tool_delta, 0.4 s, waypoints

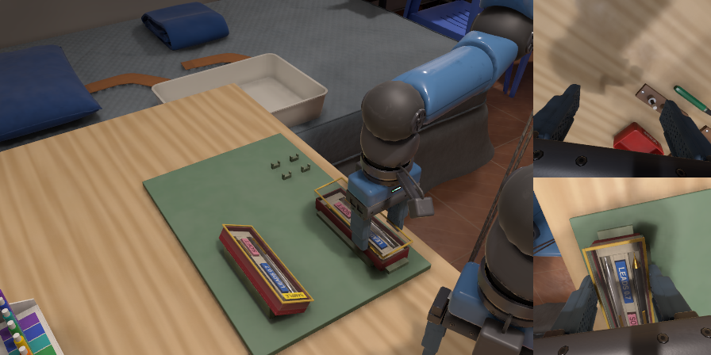R 157 546 555, 4 100 7, -86 7 -50, 59. L 206 476 274, 0 100 0, 84 0 -55, 94. Camera 597, -2 62 78, 100 3 0

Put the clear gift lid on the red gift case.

R500499507492504500495 L500500500
